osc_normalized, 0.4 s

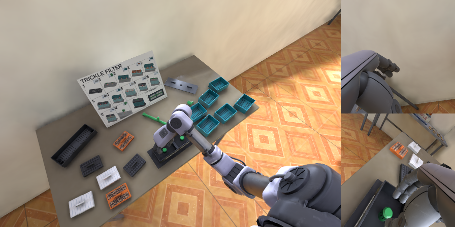R 418 -221 842, 0 2 -100, 18 98 2, 37, tips 15 21 125, 23 72 125, 5 72 125, -11 41 64, -27 38 58. L 502 408 1070, 29 21 -93, -91 -25 -34, 96, tips 15 12 123, 26 -105 124, 5 -106 125, -16 -106 122, -40 -102 103. Base. Head -46 57. Camera 208 -50 1577, 38 -39 -84, -72 -70 0

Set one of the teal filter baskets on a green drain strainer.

[0.006, -0.004, 0.021, 0.000, 0.000, 0.000, 0.20, 0.000, -0.007, 0.000, -0.002, 0.008, -0.003, 0.000, 0.011, 0.001, 0.001, -0.009, 0.012, 0.000, 0.000, 0.000, 0.000, 0.000, 0.000, 0.000, 0.000, 0.000, -1.00, 0.000, 0.000, 0.000, 0.000, 0.000, 0.000, 0.000, 0.000, 0.000, 0.000, 0.000, 0.000, 0.000, 0.000, 0.000, 0.000, 0.000, 0.000, 0.000, 0.000]
